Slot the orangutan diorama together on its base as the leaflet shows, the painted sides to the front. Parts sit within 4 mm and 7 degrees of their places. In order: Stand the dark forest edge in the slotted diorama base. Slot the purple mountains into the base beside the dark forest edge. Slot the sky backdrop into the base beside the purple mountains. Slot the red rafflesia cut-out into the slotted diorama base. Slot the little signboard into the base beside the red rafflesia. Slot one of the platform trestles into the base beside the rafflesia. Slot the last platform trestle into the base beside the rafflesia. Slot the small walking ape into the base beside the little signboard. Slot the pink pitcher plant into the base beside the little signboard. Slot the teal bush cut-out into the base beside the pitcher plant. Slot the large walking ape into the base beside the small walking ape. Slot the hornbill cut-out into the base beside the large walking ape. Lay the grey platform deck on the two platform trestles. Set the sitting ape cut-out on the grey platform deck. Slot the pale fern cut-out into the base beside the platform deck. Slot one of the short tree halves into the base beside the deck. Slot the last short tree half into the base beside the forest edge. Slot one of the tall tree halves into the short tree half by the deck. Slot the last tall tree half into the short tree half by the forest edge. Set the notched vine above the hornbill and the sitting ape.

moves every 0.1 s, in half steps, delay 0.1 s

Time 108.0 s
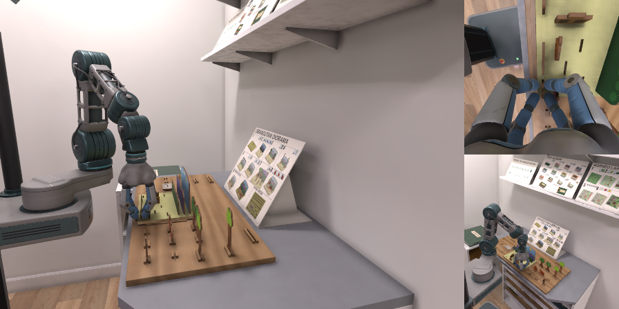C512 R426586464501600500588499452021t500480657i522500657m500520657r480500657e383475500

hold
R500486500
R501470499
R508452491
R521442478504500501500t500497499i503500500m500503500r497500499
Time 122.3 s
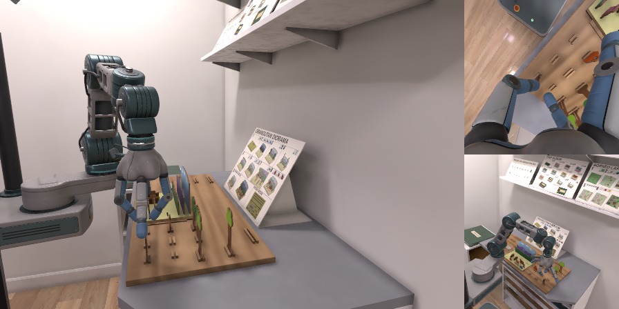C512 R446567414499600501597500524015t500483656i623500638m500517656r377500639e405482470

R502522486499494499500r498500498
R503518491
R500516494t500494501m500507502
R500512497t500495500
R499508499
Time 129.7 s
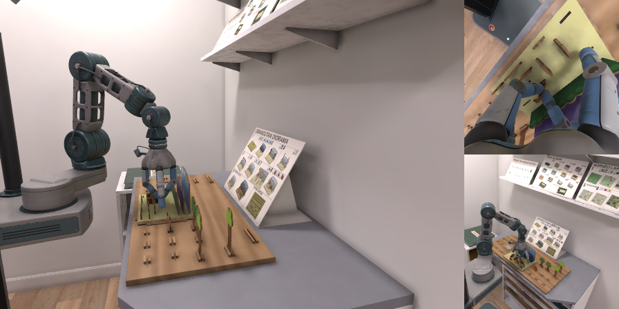C512 R437580489501600499596499528000t500491656i597500656m500508656r403500656e378475506

hold
Rt500515491m500476483
Rt500506497m500489494
Rt500499500m500501500
Rt500497500m500503500
Rt500495500m500505500
Rt500489500i511500494m500511500r489500494
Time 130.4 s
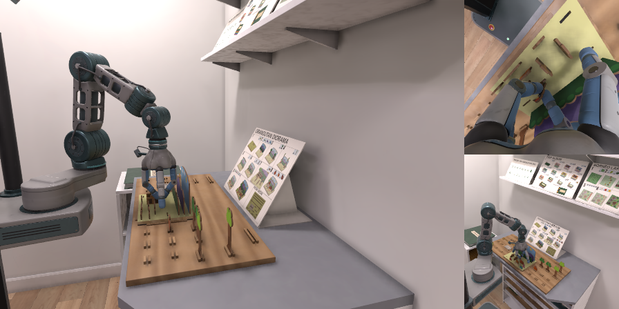C512 R437580489501600499596499528002t500489657i597500656m500510657r403500656e378475506

Ri518500490m500511500r482500490
Rm500508501
Ri517500488r487500491
Rt500499501i512500491r488500491
Ri509500493r490500492
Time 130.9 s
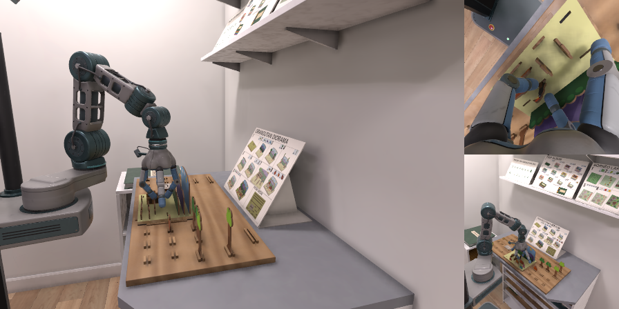C512 R437580489501600499596499528023t500479657i614500646m500521657r386500646e378475506

Ri505500496
Ri502500498
Rr499500499
hold
hold
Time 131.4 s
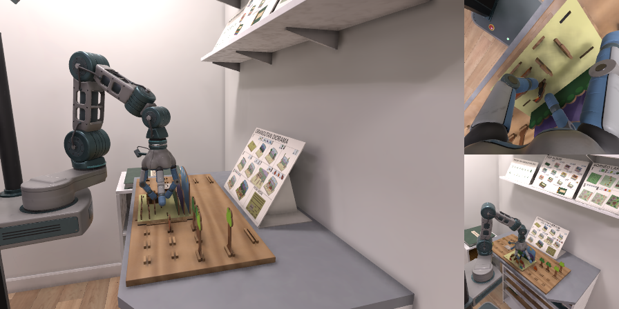C512 R437580489501600499596499528024t500478658i624500639m500522658r376500638e378475506

R500492500
R500478500
R500456506500498500500
R499438513500494500500
R497426530500488500500
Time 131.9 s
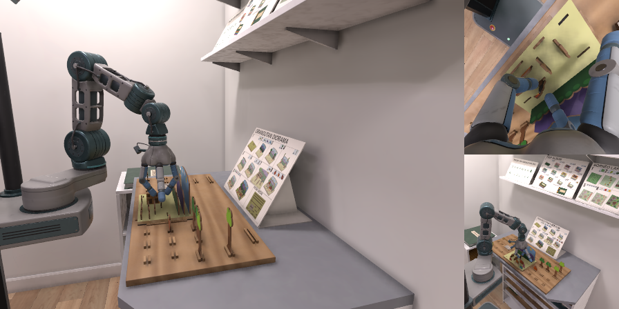C512 R437576489501600499596499528024t500478658i624500639m500522658r376500638e375475507

R494422547500480500500
R493432557501476501500
R495446558501476501500
R497466547501482501500
R497480533500488500500
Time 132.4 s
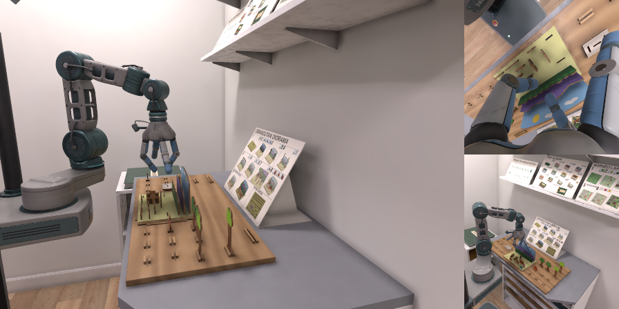C512 R435558501501600499590499544024t500478658i624500638m500522658r376500638e365475510

R498492517500492500500
hold
R500500500
hold
hold
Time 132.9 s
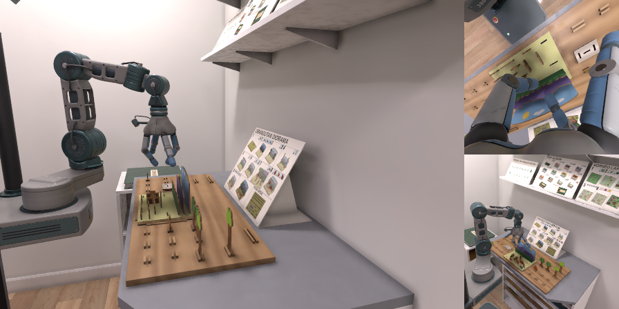C512 R435555505501600499587499550024t500478658i624500638m500522658r376500638e363475510

Rt500495502i498500502m500506502r502500502
Rt500475506i490500508m500526506r510500508
Rt500450505i479500514m500551505r521500514
Rt500445501i473500517m500563499r527500517
Rt500454494i478500512m500552494r522500512
Rt500472493m500531493r514500507
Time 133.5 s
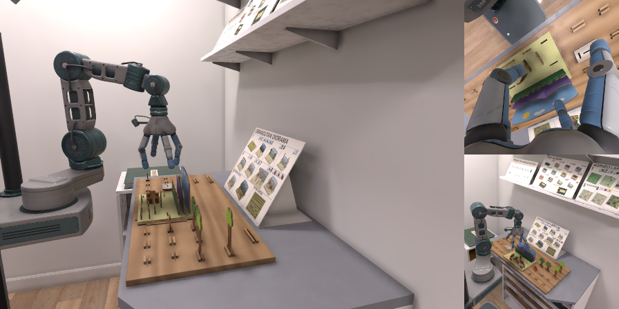C512 R435555505501600499587499549109t500435664i607500651m500563664r393500650e363475510

Ri494500503
hold
Rt500500499i496500501m500499500r504500501
R500496500t500512500i487500500m500488500r513500500
R501488501i488500500
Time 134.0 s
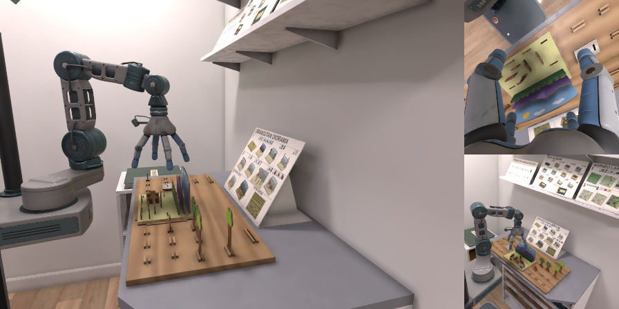C512 R435555505501600499587499549160t500407657i594500658m500593658r407500657e363475510

R500482508500498500500t500512500i489500499m500489499r511500499
R499478516500494500500t500511500i490500500m500490500r511500500
R497480527500488500500t500512500i489500500m500489500r512500500
R495486537500484500500t500512500i488500500m500489500r513500500
R494496547500480503500t500512500i489500500m500489500r512500500e497498509
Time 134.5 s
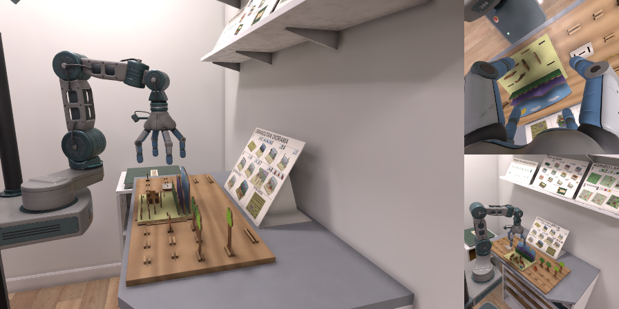C512 R434551509501600499585499553131t500426658i576500658m500576658r425500658e362475510

R494506553501478501500t500512500i489500500m500489500r512500500
R494514555500478500500t500512500i489500500m500489500r512500500
R496522554500478500500t500512500i489500500m500489500r512500500
R496528554501478501500t500512500i489500500m500489500r512500500
R493532554501478501500t500511500i488500500m500488500r512500500
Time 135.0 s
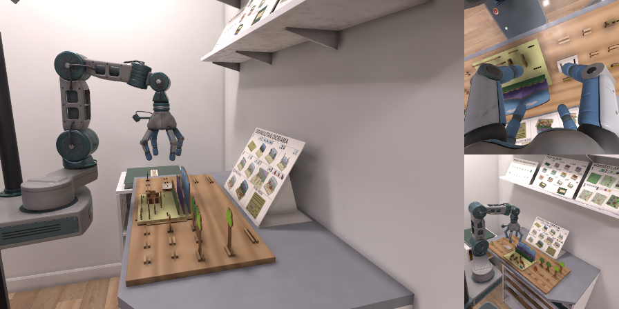C512 R433553522501600499573500569097t500445658i560500658m500560658r442500658e362475512

R493538551500478500500t500505500i488500500m500488500r510500500
R494544550501478499500t500504500i495500500m500495500r505500500
R496548545501482499500i494500500m500494500r504500500
R497550541501484501500t500504499i496500499m500496499r504500499
R495554537501484501500t500501500i498500500m500498500r502500500
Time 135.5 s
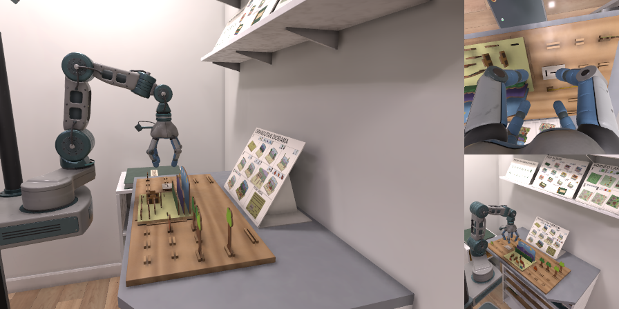C512 R431563535500600499558500581074t500455658i548500658m500548658r454500658e366475515

R495558531501486499500i498500500m500498500
R496556524501490499500m500499500
R498554517501494499500t500499500i499500500
R499548510500496500500
R500540506t500498500i502500500m500502500r498500500
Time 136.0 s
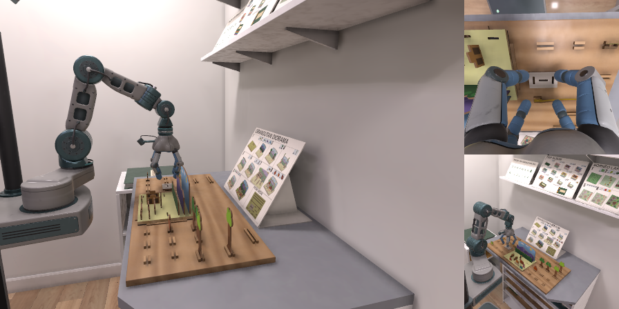C512 R430578543500600500549500587070t500456658i545500658m500545658r456500658e373477519

R500530503t500496500i504500500m500504500r496500500
R500520500
R500510500
R500504500
hold
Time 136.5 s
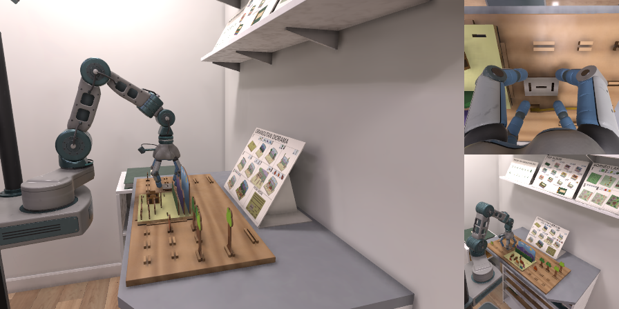C512 R430585544500600500548500587077t500452657i548500658m500548658r452500658e376478521

hold
R501508499
R501516499
R500522497
R499520499500498500500
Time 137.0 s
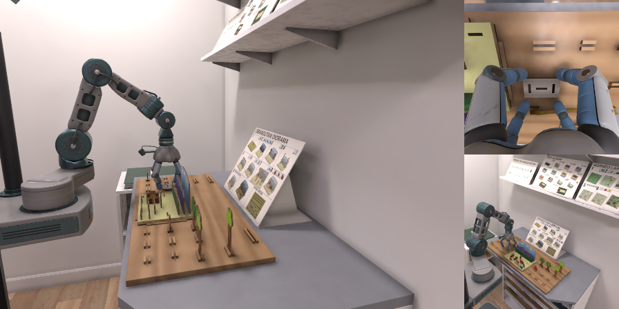C512 R430588544500600500549500587077t500452657i548500658m500548658r452500658e377479521

R499512499
R500504500
hold
Rt500505500i495500500m500495500r505500500
hold
Rt500505500i495500500m500495500r505500500
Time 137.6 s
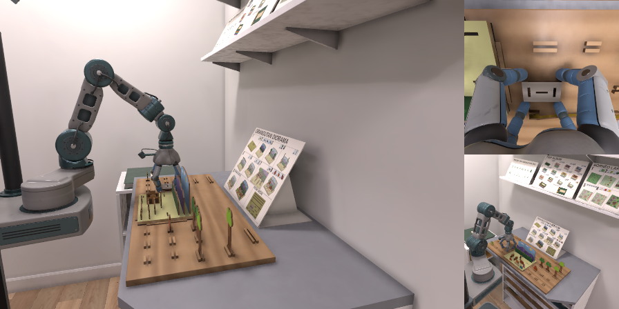C512 R430590544500600500548500588076t500452658i548500658m500548658r452500658e379479521

Rt500505500i495500500m500495500r505500500
Rt500505500i495500500m500495500r505500500
Rt500501500i499500500m500499500r501500500
Rt500503499i495500499m500494499r506500499
Rt500506498i490500497m500489497r511500497
Rt500509497i486500496m500486496r514500496
hold
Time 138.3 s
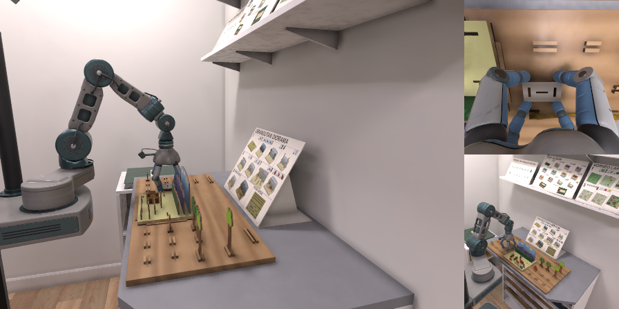C512 R430590544500600500548500588066t500458658i542500658m500543658r457500658e379479521

Ri488500497
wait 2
R500486500
R497470497
R487454482
R473446461
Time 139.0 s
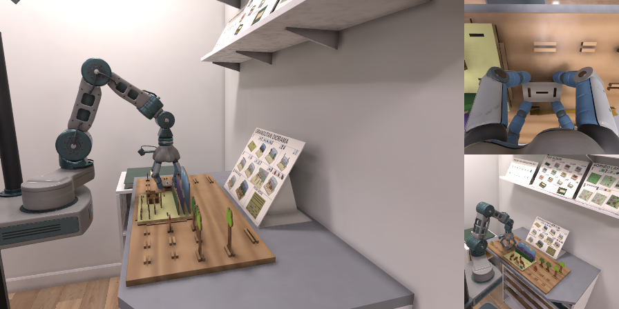C512 R430586543500600500548500588063t500459657i541500657m500541657r459500657e377479521

R463446437
R460454420
R466464408
R475472402
R490482397
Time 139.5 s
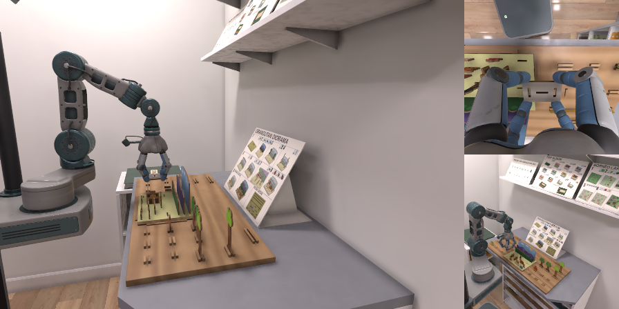C512 R421574524501600500548499588063t500459657i541500657m500541657r459500657e360475512

R508494398
R524512410
R532528428
R527534457
R516530480
